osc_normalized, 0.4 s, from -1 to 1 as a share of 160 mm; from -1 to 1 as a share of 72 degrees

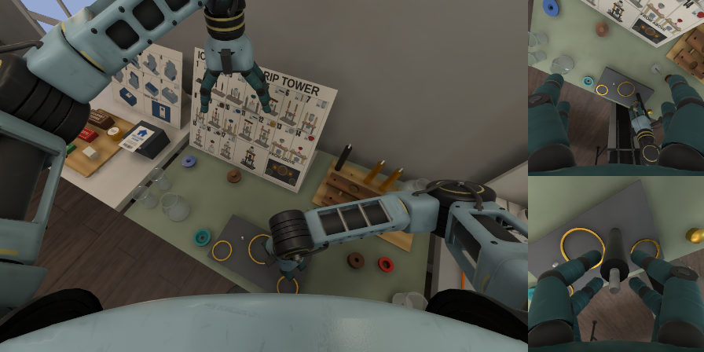R 229 -48 874, 0 -1 -100, -80 -60 0, 31, tips 19 -24 131, 19 24 131, -19 24 131, -19 -24 131. L 493 60 1163, 0 0 -100, 0 -100 0, 112, tips 19 66 131, 19 -66 131, -19 -66 131, -19 66 131. Base. Head 0 58. Camera 123 0 1455, 53 0 -85, 0 -100 0

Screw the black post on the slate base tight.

[-0.018, -0.103, 0.005, 0.002, 0.004, 0.709, 0.44, 0.000, 0.000, 0.000, 0.000, 0.000, 0.000, 0.000, 0.000, 0.000, 0.000, 0.000, 0.000, 0.000, 0.000, 0.000, 0.000, 0.000, 0.000, -1.00, 0.000, 0.000, 0.000, 0.000, 0.000, 0.000, 0.000, 0.000, 0.000, 0.000, 0.000, 0.000, 0.000, 0.000, 0.000, 0.000, 0.000]
